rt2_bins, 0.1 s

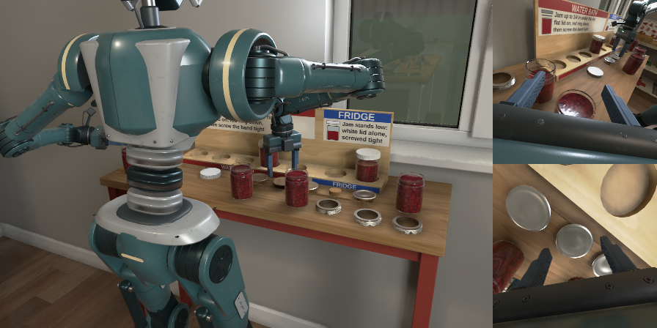R 420 -124 55, -1 0 -100, 77 -63 -1, 76. L 334 429 130, 59 -79 -17, -80 -59 -1, 88. Base. Camera -656 -590 531, 82 45 -36, 47 -88 -5

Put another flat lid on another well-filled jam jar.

0 127 128 127 128 128 130 78 128 128 128 128 128 128 50 128 128 128
